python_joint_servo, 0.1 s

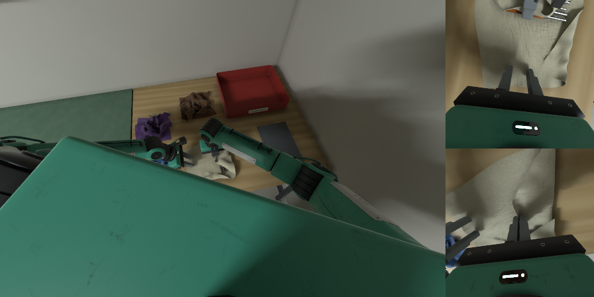R joints 42 -7 -81 71 40 -87 46, 447 168 31, 1 -2 -100, 49 -87 2, 2. L joints 8 63 -57 111 53 -32 -19, 385 270 17, 26 -46 -85, -87 -49 0, 30. Torso joints 788. Base. Head 18 62. Camera 115 22 779, 44 14 -88, 31 -95 0
right.servo_j([0.742, -0.118, -1.420, 1.241, 0.703, -1.524, 0.804])
right.gripper.move(0.002)
left.servo_j([0.140, 1.107, -0.993, 1.944, 0.929, -0.552, -0.325])
left.gripper.move(0.030)
torso.move(0.788)
base.move(0.000, 0.000, 0.000)
head.move(0.315, 1.082)

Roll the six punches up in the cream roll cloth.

right.servo_j([0.726, -0.107, -1.402, 1.238, 0.722, -1.484, 0.779])
right.gripper.move(0.005)
left.servo_j([0.140, 1.103, -0.995, 1.939, 0.929, -0.554, -0.326])
head.move(0.313, 1.083)
